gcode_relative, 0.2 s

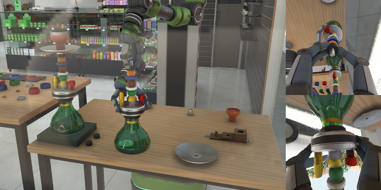R 682 -39 876, 64 45 -62, -58 82 0, 96, tips 0 -56 145, 12 57 147, -12 56 147. L 686 -36 1045, 0 0 -100, 97 -23 0, 22, tips 0 19 145, 12 -19 146, -12 -21 147. Base. Camera 1701 315 1277, -91 -27 -31, -29 96 0

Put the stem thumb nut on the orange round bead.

T1 G91 G1 X0.0 Y0.0 Z0.0 A0.0 B0.0 C0.0 S79.7
T1 M100 (thumb) 0.0 9.7 -2.6
T1 M100 (index) 0.0 -8.3 -1.5
T1 M100 (middle) 0.0 -7.9 -1.4
T2 G91 G1 X-0.6 Y0.3 Z0.0 A-1.0 B1.0 C7.5 S25.0
T2 M100 (thumb) 0.0 4.6 0.6
T2 M100 (index) 0.0 -4.6 0.7
T2 M100 (middle) 0.0 -5.3 0.8
